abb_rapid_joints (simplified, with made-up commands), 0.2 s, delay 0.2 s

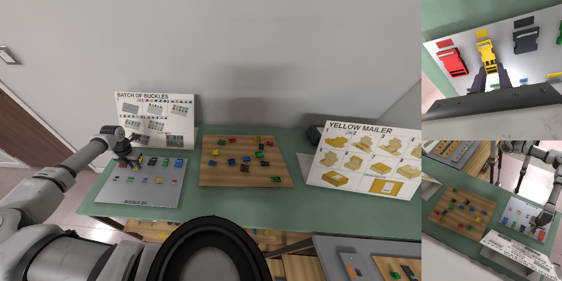R joints -87 94 103 93 86 78 0, 641 365 27, -2 0 -100, -9 -100 0, 25. Torso joints 632. Base. Camera 250 -2 624, 69 -1 -73, -2 -100 0
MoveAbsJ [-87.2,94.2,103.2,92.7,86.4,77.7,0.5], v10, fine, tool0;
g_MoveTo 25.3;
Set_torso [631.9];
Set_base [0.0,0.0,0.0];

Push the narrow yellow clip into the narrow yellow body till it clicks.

MoveAbsJ [-85.1,93.9,103.1,90.3,86.2,77.9,0.8], v50, fine, tool0;
g_MoveTo 0.3;
